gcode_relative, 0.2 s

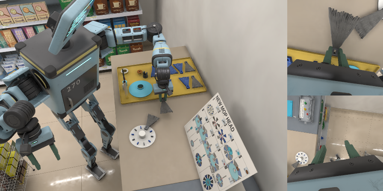R 437 -423 355, 31 -14 -94, -39 -92 1, 60. L 476 278 73, 0 0 -100, -70 -72 0, 19. Base. Camera 966 -489 1073, -44 53 -73, 80 60 -5

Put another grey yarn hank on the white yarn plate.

T2 G91 G1 X12.1 Y-51.4 Z-1.7 A0.0 B0.0 C0.0 S11.3
